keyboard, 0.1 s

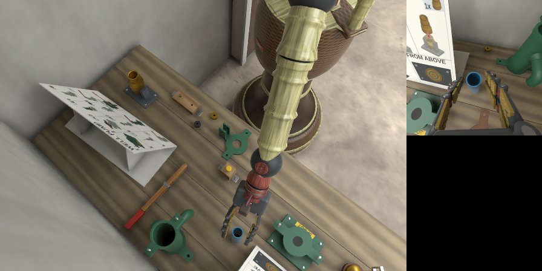R 42 1054 125, -26 79 -56, -90 1 43, 57. Camera 1975, -5 92 39, 100 6 0

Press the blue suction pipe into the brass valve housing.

> x35
